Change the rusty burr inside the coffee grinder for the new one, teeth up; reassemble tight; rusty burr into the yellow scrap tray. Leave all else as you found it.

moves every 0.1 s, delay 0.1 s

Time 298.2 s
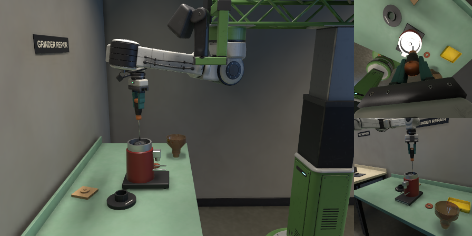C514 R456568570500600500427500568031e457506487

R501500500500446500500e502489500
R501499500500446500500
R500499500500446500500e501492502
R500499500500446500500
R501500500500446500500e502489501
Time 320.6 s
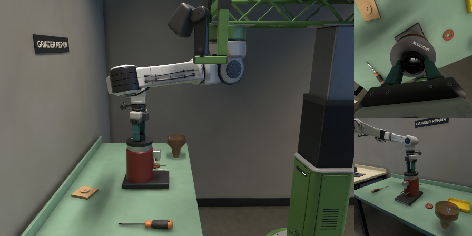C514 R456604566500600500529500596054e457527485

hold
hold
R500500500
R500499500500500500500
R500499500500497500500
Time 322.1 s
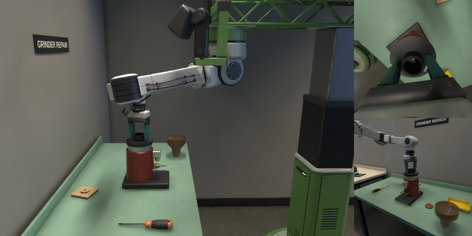C514 R456604566500600500405500530066e458534484

R500499500500448500500
R500499500500448501500
R500500500500448500500e503511498
R500500500500447500500
R500500499500447500500e503510500
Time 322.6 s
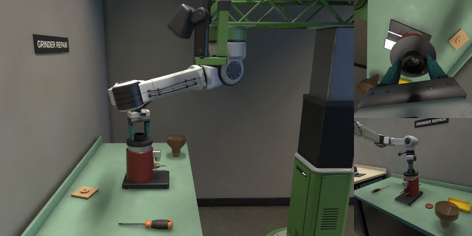C514 R456604566500600500415500447066e460540483

R501500500500448500500
R500500500500448500500
R500500500500448500500e504513500
R500500500500448500500
R500499500500447500500
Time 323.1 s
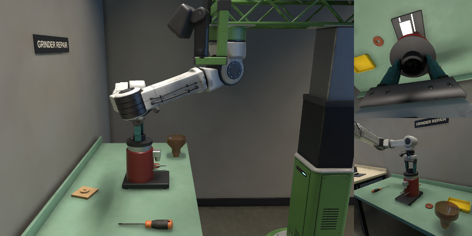C514 R456604566500600500506500400066e462546483

R501500500500447500500e504513502
R501500500499451500500
R500499500500470500500
R500499500500489500500
hold
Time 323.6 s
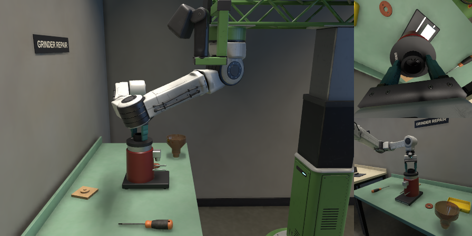C514 R456604566500600500572500431066e464553484

R500500500500500500460
R500500500500500500460
R500500500500500500460
hold
R500500500500501500460
R501500500500501500460
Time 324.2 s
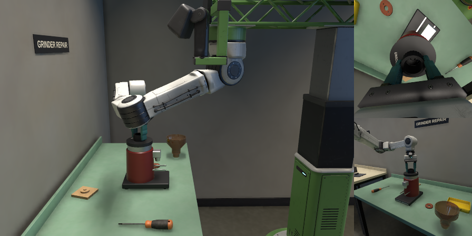C514 R456604565500600500574500433054e464553484

R500500500500500500490
R500500500500500500490
R500500500500500500490
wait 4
R500500500500521500500
R500500500500543500500e495486499
R500500500500552500500
R500500500500552500500e495485499
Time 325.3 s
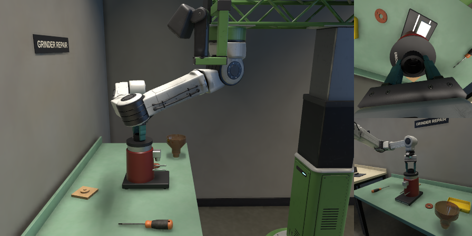C514 R456604566500600500549500413054e463551484

R500500500500552500500
R501500500500552500500e496486498
R501500500500552500500
R501500500500552500500e496486500
R501500500500552500500
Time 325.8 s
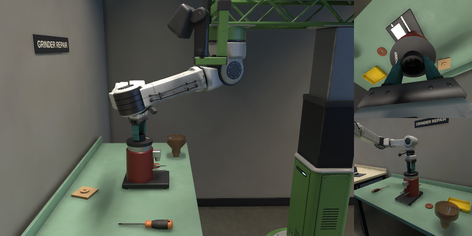C514 R456604566500600500465500406054e460543484

R501500500500553500500
R501500500500553500500e497487500
R501500500500552499500
R501500500500552499500
R500500500500552499500e498490500
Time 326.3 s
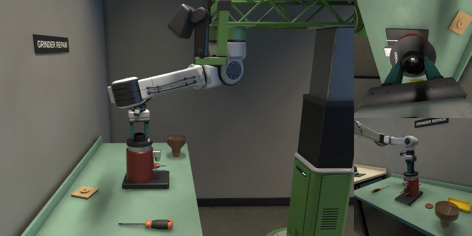C514 R456604566500600500401500486054e459537484

R500500500500552499500
R500500499500552500500
R500500499500552500500e498490502
R500500499499552500500
R500500500499552500500
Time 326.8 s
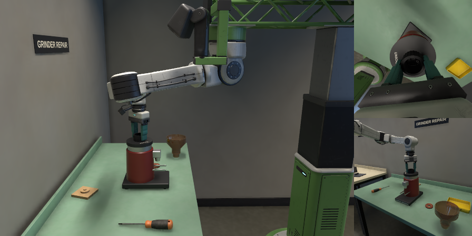C514 R456604566500600500432500573054e458532484

R500500500499553500500e498491502
R500500499499553500500
R500500499499549500513
R500500499499530500500
R500500500499511500500
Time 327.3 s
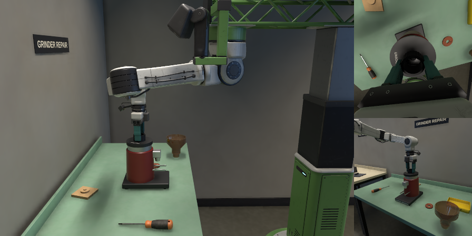C514 R456604566500600500521500598054e457528485

hold
hold
hold
R500499500500496500500e500498499
R500499500500478500500e500499499
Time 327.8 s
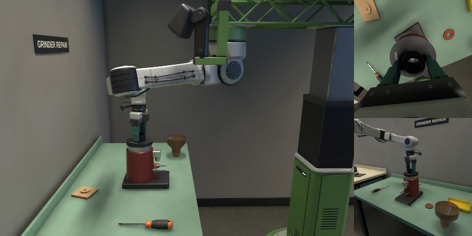C514 R456604566500600500531500595067e457528485

R500500500500459500500
R500500500500450500500
R500499500500448500500e501505499
R500499501500447501500
R500500501500447501500
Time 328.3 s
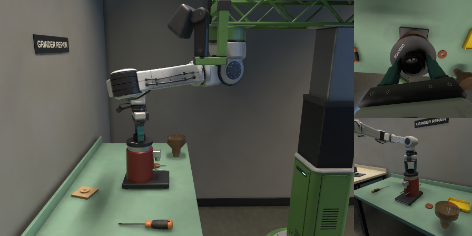C514 R456604566500600500462500593067e457530485

R500500500500448500500e502510498
R500500500500448500500
R500500500500448500500e502509498
R501500500500448500500
R500500500500448500500e502509499
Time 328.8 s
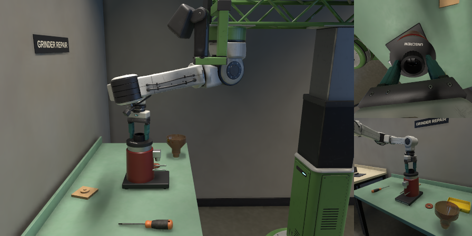C514 R456604566500600500402500521067e458535484

R500500500500447500500
R500499500500447500500e502508499
R500500500500448500500
R500500500500448500500
R500500499500448500500e504514500
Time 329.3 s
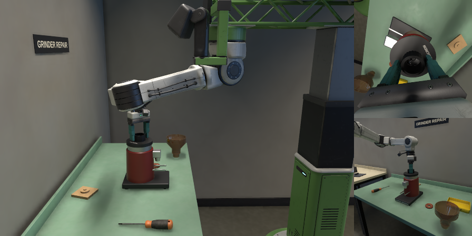C514 R456604566500600500421500438067e460540483

R500499500500448500500
R501499500500447500500e504513500
R501500500500447500500
R500500500500448500500e504512501
R500500500500448500500
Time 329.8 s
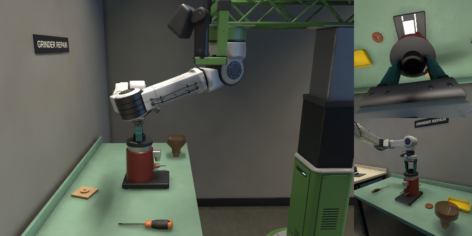C514 R456604566500600500517500401067e462548483

R500500500500451500500
R501500500500469500500
hold
hold
R500500500500500500460
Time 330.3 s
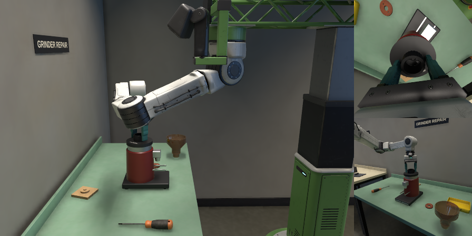C514 R456604566500600500574500432067e464554484

R500500500500500500460
R500499500500500500460
hold
R501500500500501500460
R501500500500501500490
R501500500500504500490e498495500
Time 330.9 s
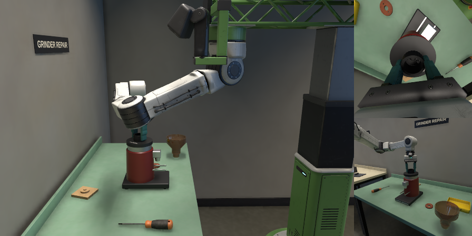C514 R456604565500600500574500432054e464554484

R501500500500521500490e496490499
R500500500500541500500
R500500500500551500500
R501500500500552500500e495484500
R501500500500552500500
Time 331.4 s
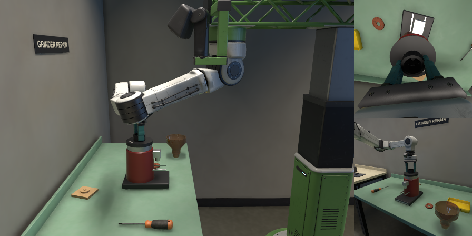C514 R456604566500600500531500405054e462549483

R501500500500552500500
R501500500500552500500e496487501
R501500500500552500500
R501500500500552500500e496486501
R501500500500553500500
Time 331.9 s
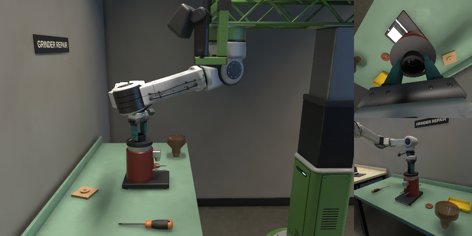C514 R456604566500600500440500420054e460542483

R501500500500553500500
R501500500500552500500e497488501
R501500500500552500500
R500500499500552500500
R500500499500552500500e498489501
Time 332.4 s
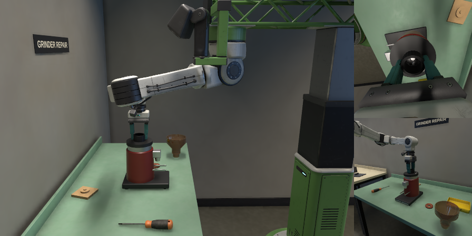C514 R456605566500600500400500505054e458535484

R500500499500552500500
R500500500500552500500
R500500500500552500500e498490503
R500500499500552500500
R500500499500552500500
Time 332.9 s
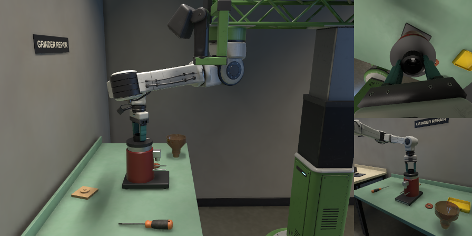C514 R456605566500600500448500585054e457530485

R500500499500552500500
R500500500500549500500e499493502
R500500500500532500500
R501500500500514500500
hold
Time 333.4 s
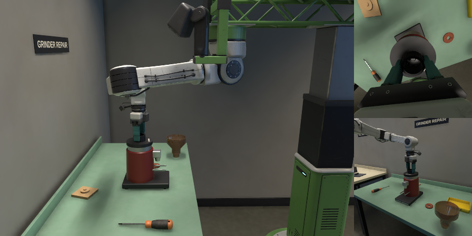C514 R456605566500600500526500597055e457527485

hold
R501500500500503500518
hold
hold
hold
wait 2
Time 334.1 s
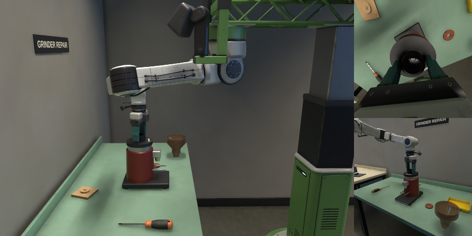C514 R456605566500600500529500596066e457527485

R500494500
R501484501
R504477510501502501488
R508477523502504502500e494488516
R513484537505507503500e492493528
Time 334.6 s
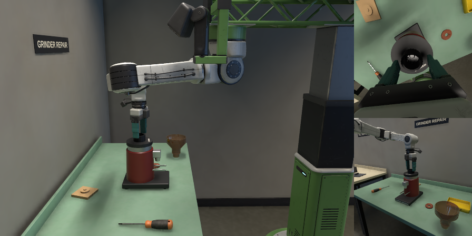C514 R457599567499600501531499595073e457524486

R517494547507511505500e491500532
R519502552509513507500e492506536
R520507553509513507500e494509540
R520512552509513508500e496511541
R519515551509514508500e498512540
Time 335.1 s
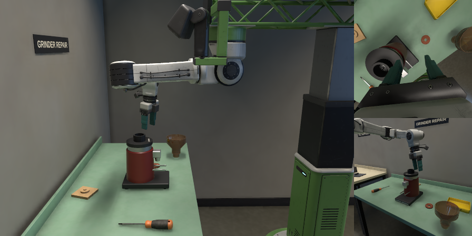C514 R464596589492599513547493588061e452525504

R518517550508514509500
R518519549508513509500
R518519550508512510500
R517519549508512511500
R517518547507512511500
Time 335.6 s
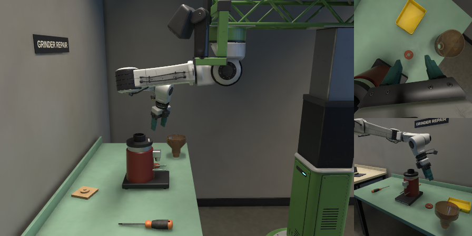C514 R475606619481593532570490570061e453532527

R516517544506511510500
R514514539506509509500
R512512532505508508500
R509510526504506507500
R507508520503505505500
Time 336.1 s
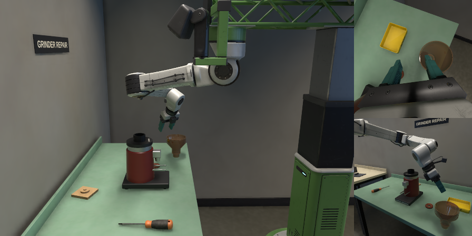C514 R484615641473585546584497555061e459539547

R504505513502503503500
hold
hold
hold
hold
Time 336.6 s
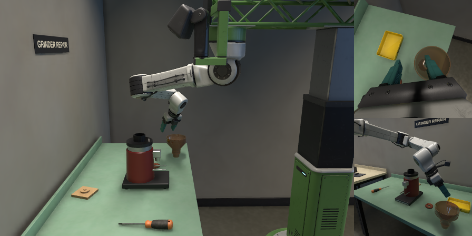C514 R485617647471582550586500551061e461541552

R500508500500500500480
R500517499
R501524499
R501527499
R500526499
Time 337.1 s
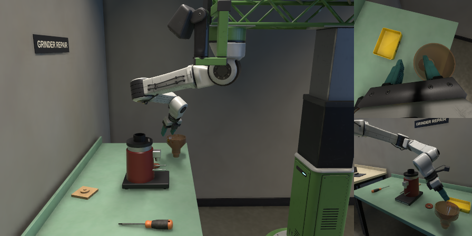C514 R486625647471582549586500551047e462545552

R500523499
R500519500e506508502
R501514500
R500507500
hold
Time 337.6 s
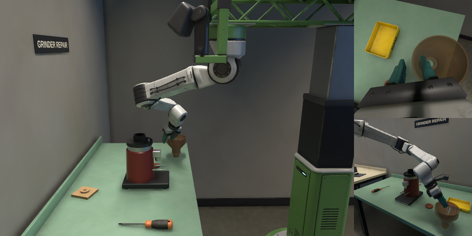C514 R486635647471582550586500551041e465550552

hold
R500499500500500500460
hold
hold
hold
hold
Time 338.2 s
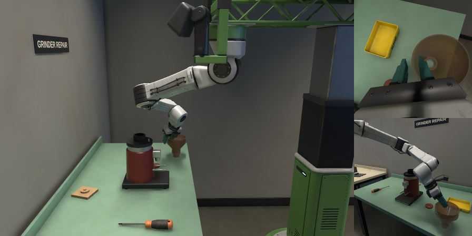C514 R485635647471582550586500551031e466551552

hold
hold
hold
hold
hold
Re501504499
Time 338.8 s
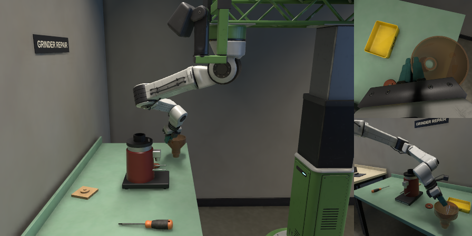C514 R485635647471582550586499551009e465551552

Re502511494
Re504517491
R500500500e504517490
R500493500e501508494
R500483500e497496497
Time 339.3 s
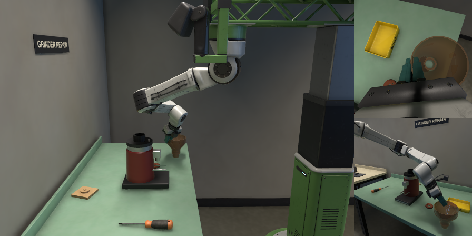C514 R485635647471582550586499551009e467557549

R500471499
R499463496
R495458488500498499500
R491456480500496499500
R487459471499494499500
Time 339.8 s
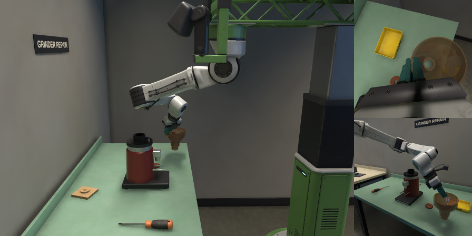C514 R485622645471582549586500551008e462550545

R485462465499493499500
R484465462499493498500
R484465462500493498500
R483466462500493498500
R483465462500492499500
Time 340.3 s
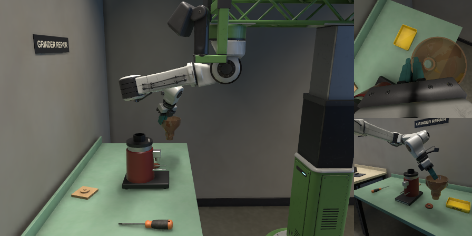C514 R477599626467583545579498561008e455538529

R483465461500492499500
R483465461500492499500
R483466461500492499500
R483466462499493499500
R483468460500493499500
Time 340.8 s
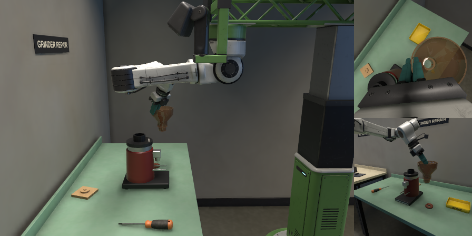C514 R468581605463584540570497572008e452527508

R482471458500492499500
R481479455500492499500
R479486453500493499500
R479493452501493499500
R480497453501493499500
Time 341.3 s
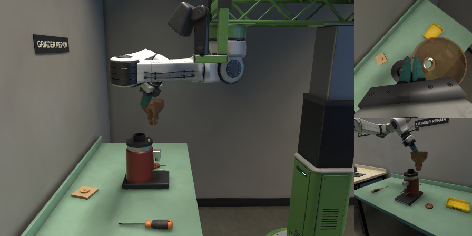C514 R458568582459585534559496580008e458519482

R481499456500493500500
R484500461500494500500
R487503469500496500500
R489505475500497500500
R493508485
